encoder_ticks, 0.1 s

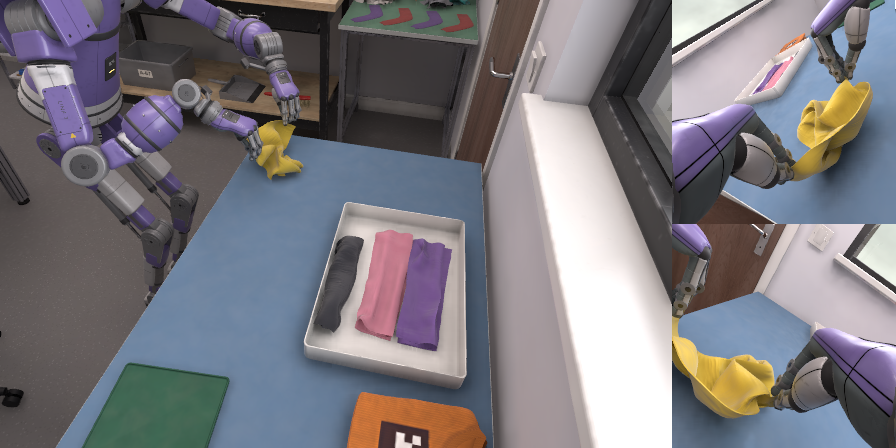R joints 39 27 -38 126 -3 -79 47, 479 -84 85, 25 7 -97, 97 1 25, 0, tips 12 40 125, 22 50 126, 4 51 127, -13 47 122. L joints 61 45 -46 108 57 -52 -2, 514 97 85, 12 -12 -99, -67 73 -17, 0, tips 15 -45 124, 22 -53 126, 5 -43 123, -13 -47 122. Torso joints 431. Base. Camera 890 -1004 762, -13 71 -69, 98 21 3
2494,2353,1615,3484,2009,1154,2587,0,12,40,125,22,50,126,4,51,127,-13,47,122,2737,2555,1520,3276,2692,1454,2022,0,15,-45,124,22,-53,126,5,-43,123,-13,-47,122,431,0,0,2048

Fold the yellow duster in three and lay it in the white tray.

2496,2358,1619,3490,2012,1155,2592,0,20,83,101,19,27,113,5,35,118,-13,47,122,2723,2555,1533,3301,2642,1446,2086,0,20,-81,103,18,-28,114,5,-35,118,-13,-48,122,431,0,0,2048
